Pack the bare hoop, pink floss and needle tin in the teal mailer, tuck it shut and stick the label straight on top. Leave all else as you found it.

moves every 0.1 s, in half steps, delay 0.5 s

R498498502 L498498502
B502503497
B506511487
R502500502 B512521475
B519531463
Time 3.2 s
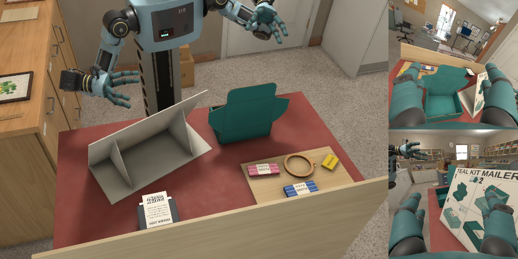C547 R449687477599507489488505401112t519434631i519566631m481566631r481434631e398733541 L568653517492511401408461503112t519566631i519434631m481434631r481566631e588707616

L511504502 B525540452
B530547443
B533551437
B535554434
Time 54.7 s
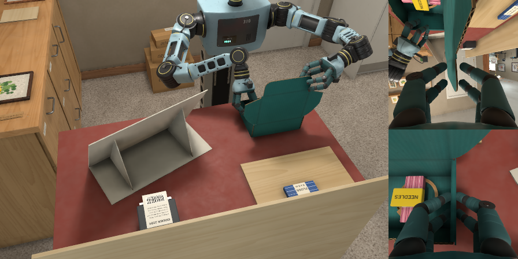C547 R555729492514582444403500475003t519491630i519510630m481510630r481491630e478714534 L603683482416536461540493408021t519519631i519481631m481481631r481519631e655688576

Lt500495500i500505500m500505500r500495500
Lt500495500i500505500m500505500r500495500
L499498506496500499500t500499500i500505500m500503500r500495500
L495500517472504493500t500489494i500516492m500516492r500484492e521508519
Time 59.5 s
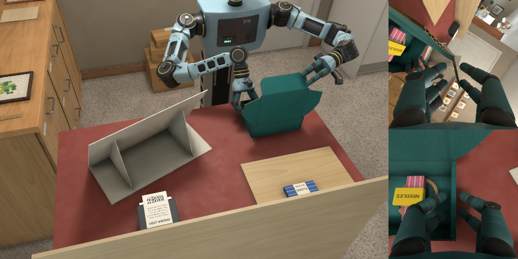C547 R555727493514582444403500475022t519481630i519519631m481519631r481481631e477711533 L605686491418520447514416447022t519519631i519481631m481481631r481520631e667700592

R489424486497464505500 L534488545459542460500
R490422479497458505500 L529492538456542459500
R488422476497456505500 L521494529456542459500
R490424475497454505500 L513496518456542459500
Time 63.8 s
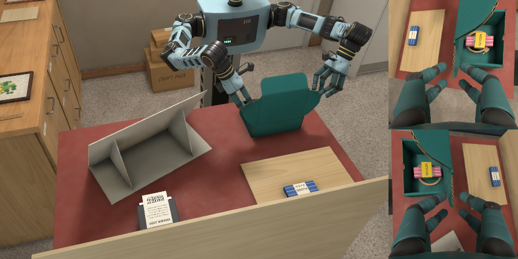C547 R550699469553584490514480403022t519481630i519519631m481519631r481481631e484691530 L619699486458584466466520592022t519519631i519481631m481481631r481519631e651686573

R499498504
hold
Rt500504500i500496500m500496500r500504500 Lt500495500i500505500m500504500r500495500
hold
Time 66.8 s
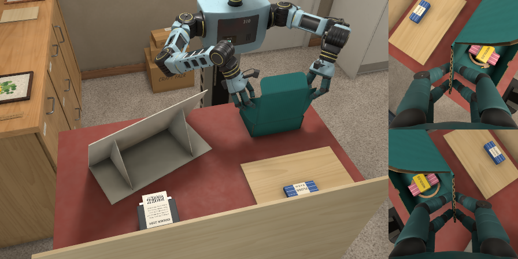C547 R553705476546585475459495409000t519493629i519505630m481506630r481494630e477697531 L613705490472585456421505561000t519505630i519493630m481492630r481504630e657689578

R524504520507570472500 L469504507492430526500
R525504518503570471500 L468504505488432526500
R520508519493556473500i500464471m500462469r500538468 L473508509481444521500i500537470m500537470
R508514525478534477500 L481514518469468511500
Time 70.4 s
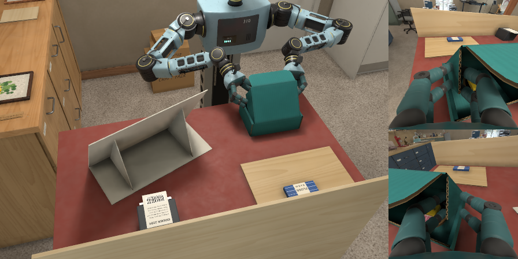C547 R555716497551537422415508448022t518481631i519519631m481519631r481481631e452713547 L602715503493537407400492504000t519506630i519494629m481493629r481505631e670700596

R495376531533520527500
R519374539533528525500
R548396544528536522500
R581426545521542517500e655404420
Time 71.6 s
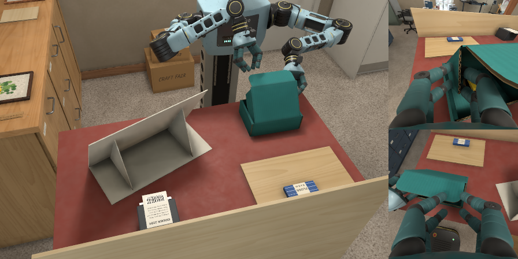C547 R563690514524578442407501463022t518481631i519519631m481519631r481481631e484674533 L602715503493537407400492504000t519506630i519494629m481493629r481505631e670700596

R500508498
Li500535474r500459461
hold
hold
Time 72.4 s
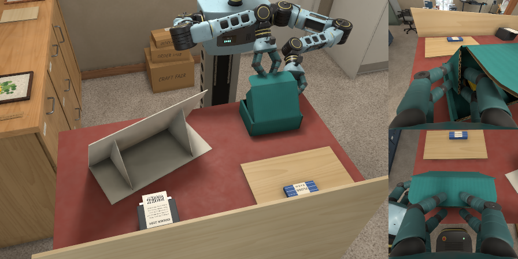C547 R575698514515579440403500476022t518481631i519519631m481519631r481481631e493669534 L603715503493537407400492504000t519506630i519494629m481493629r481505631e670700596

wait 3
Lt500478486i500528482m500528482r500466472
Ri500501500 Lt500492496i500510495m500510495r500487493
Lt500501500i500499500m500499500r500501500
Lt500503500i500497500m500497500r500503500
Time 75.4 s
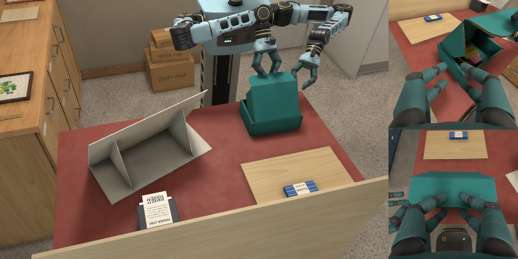C547 R575698514515579440403501476022t518481631i519520631m481519631r481481631e493669534 L612715519459556428410489542022t519520631i519481631m481481631r481519631e677693622

R498500500 L525454378558480508500e458462341
L524450370565478509500e434452329
L513452376563478509500
L495456387556480508500
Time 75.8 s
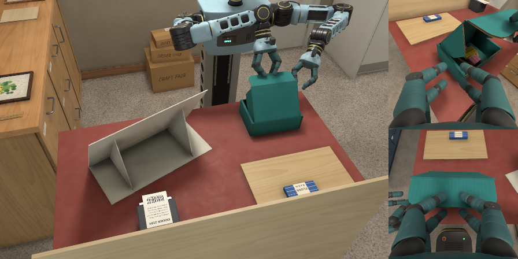C547 R575698514515579440403500476022t518481631i519520631m481519631r481481631e493669534 L613715518459557429410487541022t519520631i519481631m481481631r481519631e677693620

Ri500500501 L450472409539486505500
L405488431
L371500449
L357506460
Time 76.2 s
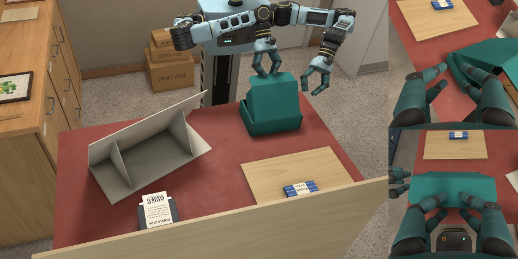C547 R575698513515579440403500476022t518481631i519519631m481519631r481481631e493669534 L618708497462577449408470524022t519520631i519481631m481481631r481519631e668686593

L358510468
L370514478
R498504502 L402520497
R501510504500502500500 L435522513
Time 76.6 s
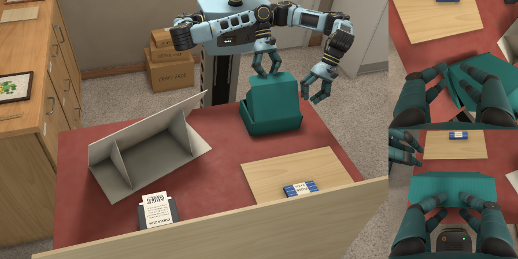C547 R575698514515579440403500476021t518481631i519519631m481519631r481481631e493669534 L606705484462584461408464513022t519520631i519481631m481481631r481519631e652681574

R501524506500504500500 L467520518
R503536508500506500500i500501499 L485512517
R501544508 L494508511
R501548506 L496506511
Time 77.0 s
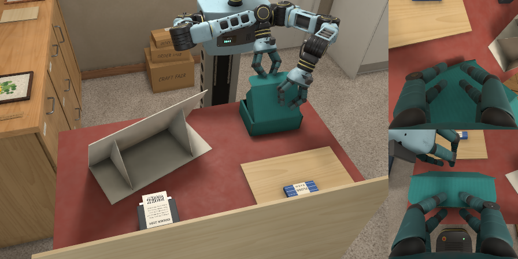C547 R575698514515579440403501476021t518481631i519518632m481519631r481481631e493669534 L585707479463584461407465512022t519520631i519481631m481481631r481519631e640680567

R500548502 L497506509
R500548500 L497506509
R500546500 L500508510
R500544500i500499501 L498510511
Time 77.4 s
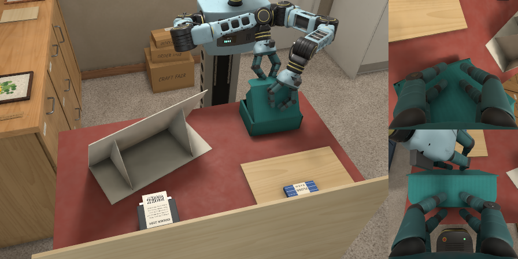C547 R575703514514578440402500478022t518481631i519520631m481519631r481481631e494671533 L580710482463584460407465512022t519520631i519481631m481481631r481519631e641681567

R498544502t500499501 L498512513
R498542502 L496512513m500500501
R499540504 L496512513
R499540508i500500501 L498514513
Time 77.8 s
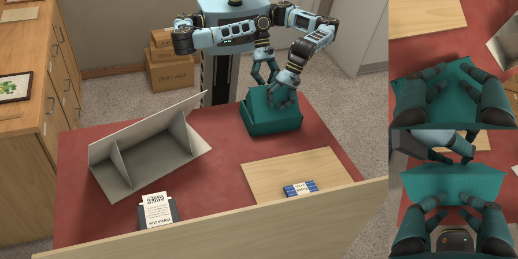C547 R576711515514578439402500479021t518481631i519519630m481519631r481481631e494674532 L580711483463584460407465512022t519520631i519481631m481481631r481519631e642681567

R498540511 L498516513
R498536511 L498516513
R497526509
hold
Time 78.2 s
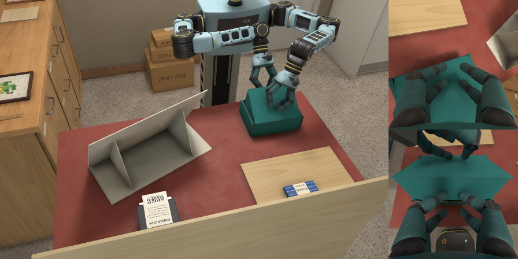C547 R575718515513578439402500479021t518481631i519519631m481519631r481481631e494677531 L580713484463584460407465513022t519520631i519481631m481481631r481519631e643682568

hold
Ri500501500 Lm500498500
hold
hold
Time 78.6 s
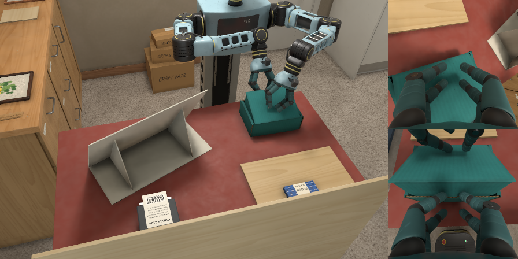C547 R575724517513579440402500479022t518481632i519519632m481519631r481481631e494680531 L580715486463584460407465513022t519520631i519481631m481482631r481519631e644683569

Lm500497501
R499496506 L498504502m500496501
R497490517500502500500 L498510502
R495484527 L499516504
R494482534 L497524509m500495502
R492480534 L497526509
R492480534 L497526509
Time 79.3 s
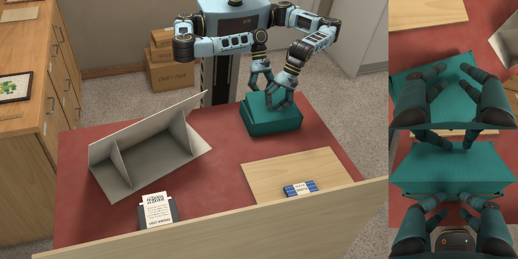C547 R575725517514579440402500479022t518481632i519519631m481519631r481481631e494680531 L580715486463584460407465513022t519520631i519481631m481483630r481519631e644683569

R492480534 L499520506m500494502e505502503
R492480534 L499516504
R493484528
hold
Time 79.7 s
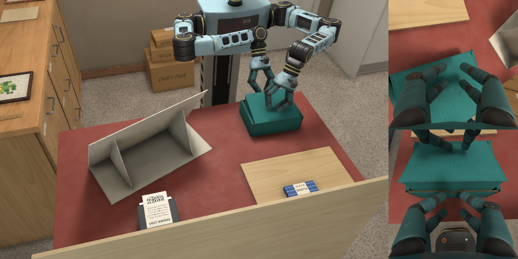C547 R574722521513579440402501479022t518481632i519519632m481519631r481481631e494679531 L580717486463584460407465513022t519520631i519481631m481483630r481519631e645684569

R499496508
Lm500492503
hold
Lm500491503
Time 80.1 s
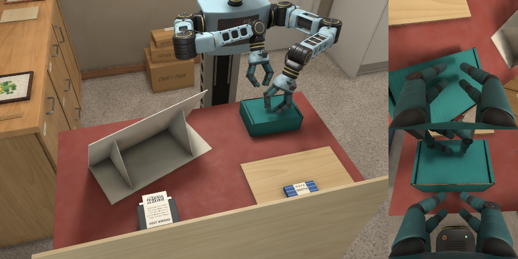C547 R573719527513578440402501479022t518481632i519519632m481519631r481481631e495677532 L580719487463584460407465512022t519520631i519481631m481483630r481519631e646684570

Lm500490503
R498492500e498488500 L498500502e500496498
R498476500e498474500 L498486502m500489503e500482498
R498458502e498456500 L498466502e500464500
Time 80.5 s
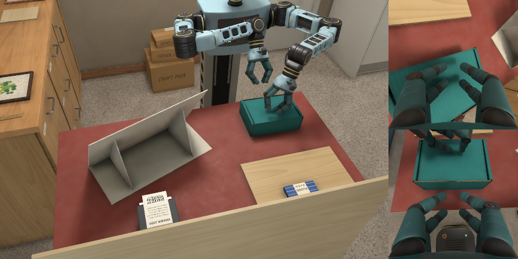C547 R573718528513579440402500479022t518481632i519519632m481519631r481481631e495676532 L580720487463584460407465512022t519520631i519481631m481483630r481519631e646684570

R498442502e498446500 L498446502e500450500
R499430504e498438502 L499428504m500502499e498440498
R498432502e498442500 L499432504m500506498e498440498
R498438502e500444500 L498436502m500507498e498442498
R500444500e500446500 L498444502e498444498
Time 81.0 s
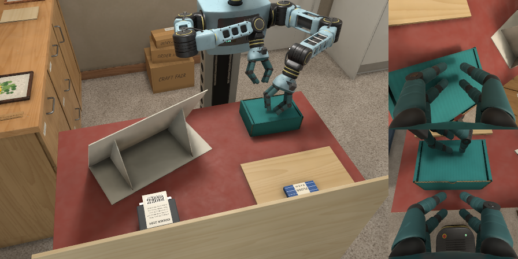C547 R573716528513579440402500479022t518481632i519519632m481519631r481481631e495673532 L579718487463584460407465512022t519520631i519481631m481478632r481519631e646681569

R500446500e500448500 L498446502e498448498
R500450502e500450500 L498450502e498452498
R498450502e500452500 L500450502e498454498
R498458502e500456498 L500458502e500456498
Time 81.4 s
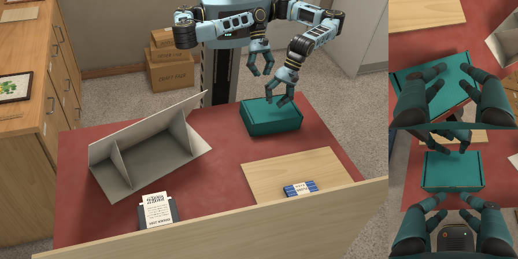C547 R573705528513579440402501479022t518481632i519519632m481519631r481481631e495663532 L579708487463584460407465512022t519520631i519481631m481477632r481519631e646671570

R498472502e500466498 L498472502e500466498
L498486502
hold
hold
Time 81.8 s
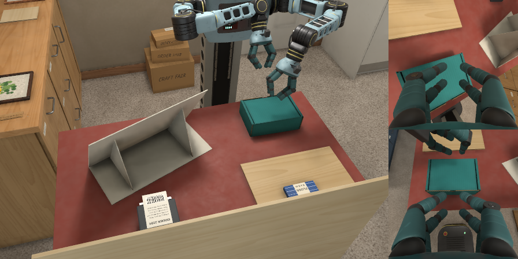C547 R573696528513579440402500479022t518481632i519519632m481519631r481481631e495654532 L579699487463584460407465512022t519520631i519481631m481480631r481519631e646662570

hold
L527508493497490519500
L554520485495480539500
L577530478493472556500
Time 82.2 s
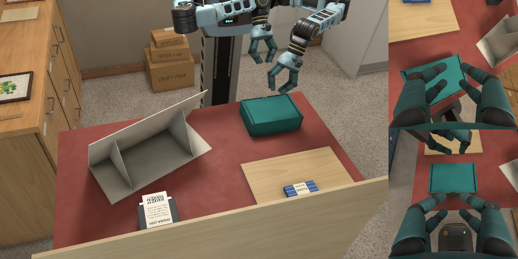C547 R573692528513579440402500479022t518481632i519519632m481519631r481481631e495650532 L579695487463584460407465512022t519520631i519481631m481480631r481519631e646658570

L585532475495470562500
L587532475495470564500
L585534475493470564500
L583534475493468564500
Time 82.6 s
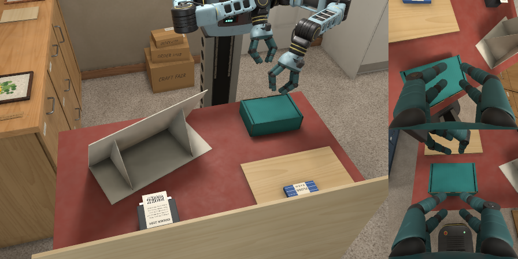C547 R572692528513579440402501479022t518481632i519519632m481519631r481481631e495650532 L582696486458580458410457509022t519520631i519481631m481480631r481519631e650661572

L583534473493468562500
L583534473493468562500
L583536473493468562500
L583536473493468564500
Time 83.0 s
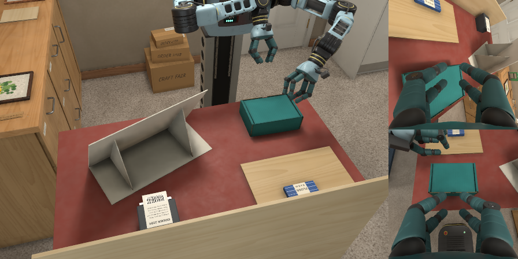C547 R573692528513579440402500479022t518481632i519519632m481519631r481481631e495650532 L596701481440560447431428497022t519520631i519481631m481481631r481519631e660673581

L577534476494470560500
L554524485495478543500
L529514493
hold
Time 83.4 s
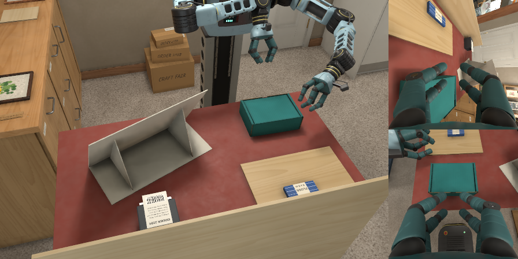C547 R573692528513579440402500479022t518481632i519519632m481519631r481481631e495650532 L610706476434535434462408490022t519520631i519481631m481481631r481519631e662687588

L498498500
hold
hold
hold
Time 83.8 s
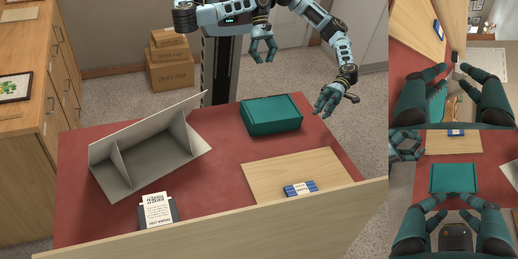C547 R573692528513579440402500479022t518481632i519519632m481519631r481481631e495650532 L621710473436515424490401489022t519520631i519481631m481481631r481519631e660697591

hold
L496498501
hold
L496498501
hold
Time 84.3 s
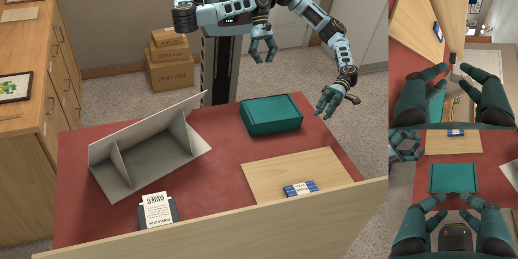C547 R573692528513579440402500479022t518481632i519519632m481519631r481481631e495650532 L621710472437514424491401489022t519520631i519481631m481481631r481519631e660698591

hold
B501498499
B504492496
B508483492
B513473488
B517465483
L492498499500498500500 B520457480
B523451477
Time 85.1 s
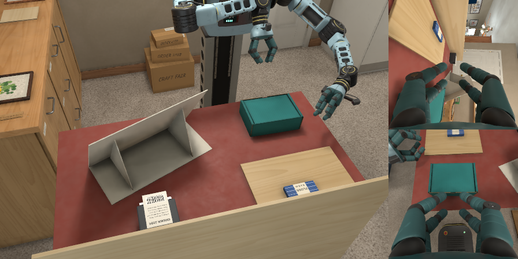C547 R572692528512579439402500480022t518481632i519519632m481519631r481481631e494650531 L619710472436514424491401490022t519520631i519481631m481481631r481519631e658698589

B525445474
B527441472
B528439471
B529438471
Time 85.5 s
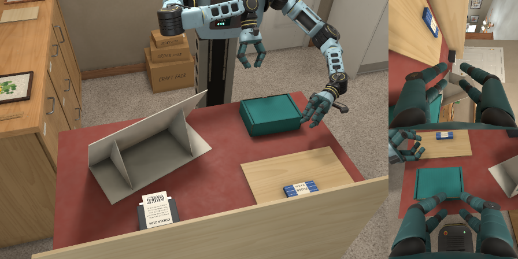C547 R554692516510579439401500485022t518481632i519519632m481519631r481481631e476650524 L599710458433514427490401490022t519520631i519481631m481481631r481519631e644698574

B529437471
B528439471
B527442472
B525447475
